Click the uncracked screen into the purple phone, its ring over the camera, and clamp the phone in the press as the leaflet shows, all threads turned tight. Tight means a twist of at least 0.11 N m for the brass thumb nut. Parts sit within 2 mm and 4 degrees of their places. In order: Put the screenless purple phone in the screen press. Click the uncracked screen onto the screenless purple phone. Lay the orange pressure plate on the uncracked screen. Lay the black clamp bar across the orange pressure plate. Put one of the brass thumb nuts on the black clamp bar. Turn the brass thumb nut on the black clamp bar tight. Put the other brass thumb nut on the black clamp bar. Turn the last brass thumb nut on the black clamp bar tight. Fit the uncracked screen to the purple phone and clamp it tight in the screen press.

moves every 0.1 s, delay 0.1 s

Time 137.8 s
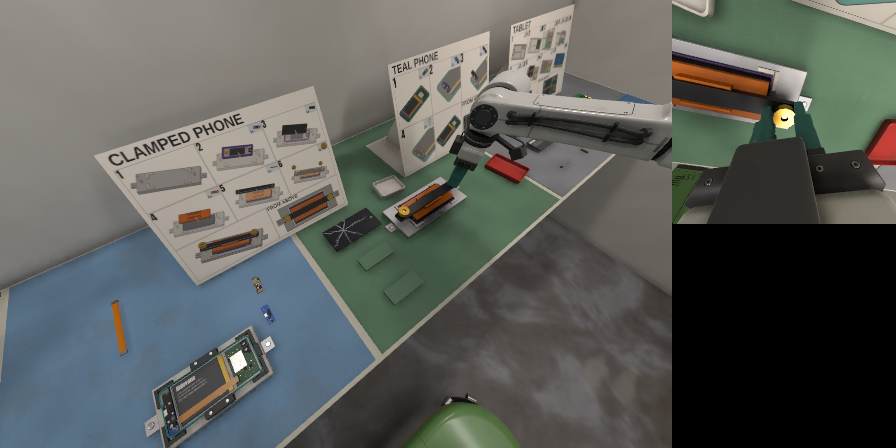C555 R581618369500600500560500580027e625540297 E465555

R501500500500562500500
R501500499500562500500
R500500499500562500500e499511498
R500500499500562500500
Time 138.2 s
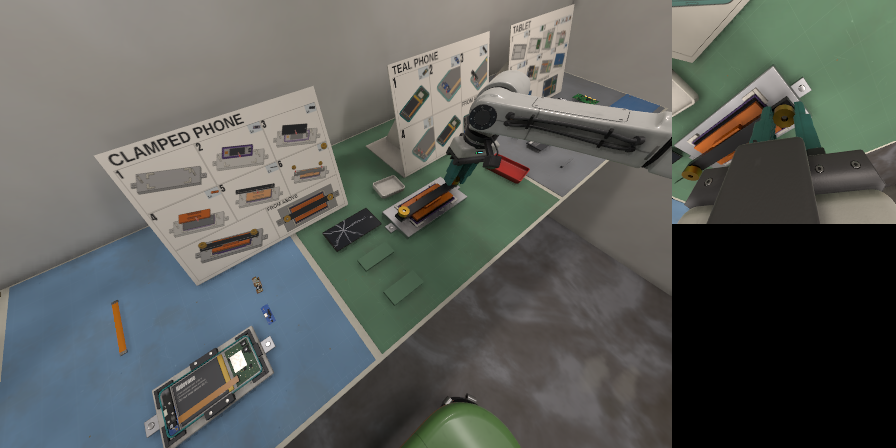C555 R581618369500600500600500504027e625545296 E465555

R500500499500558500500e498510499
R500500500500538500500
hold
R500500500500503500500
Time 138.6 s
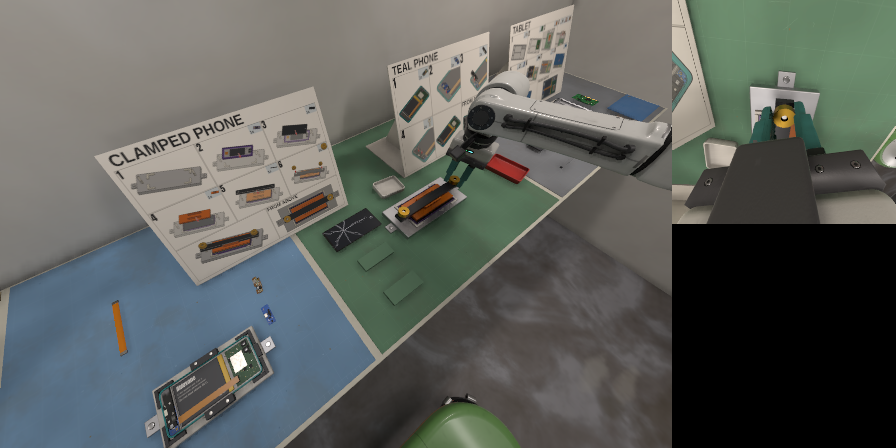C555 R581618369501600500576500435027e624549295 E465555

hold
hold
hold
R500500499500515500500
R500500499500528500500
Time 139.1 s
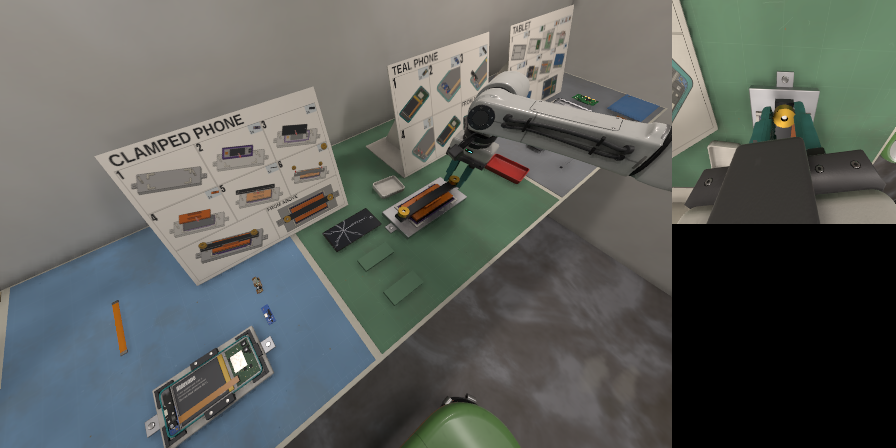C555 R581618369501600500570500428027e624550295 E465555

R500500499500522500500
R501500500500509500500
Re501497500
hold
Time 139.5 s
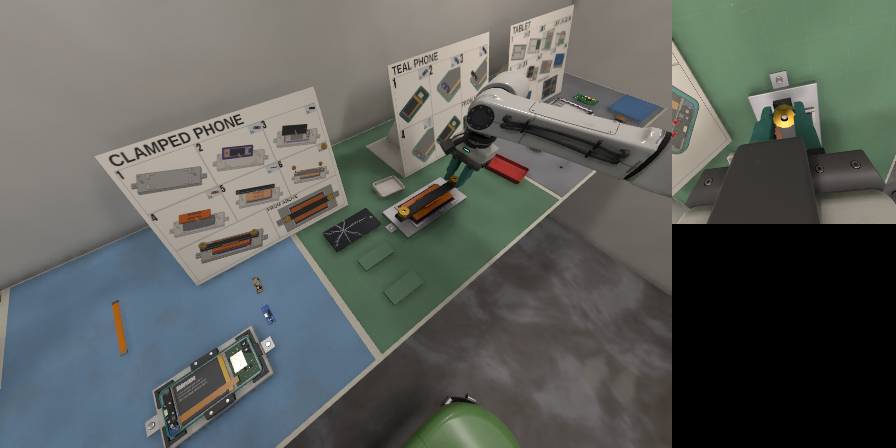C555 R582618369500600500555500416027e624551295 E465555

hold
R500500499500501500500
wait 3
R500500500500501500515
hold
hold
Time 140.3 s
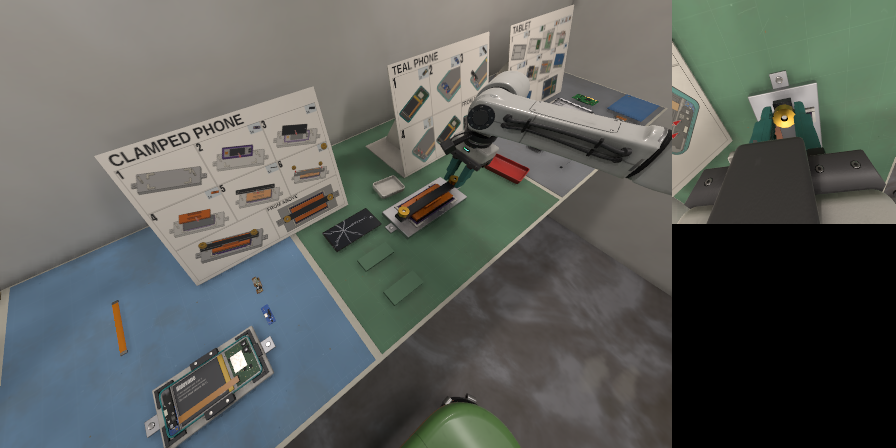C555 R581618369500600500554500416027e624550295 E465555

hold
hold
hold
hold
